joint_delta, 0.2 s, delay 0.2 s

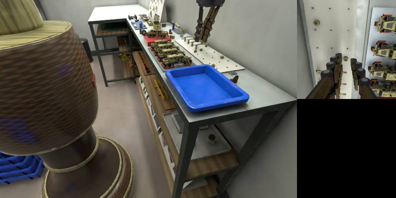R joints -4 23 46 66 13 45 81, 664 86 865, -1 16 -99, -100 -6 0, 18. Torso joints 222. Base. Camera 303 -500 1052, 16 77 -62, 97 -23 -4

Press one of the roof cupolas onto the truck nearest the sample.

R420593458429302525707500 B500500500
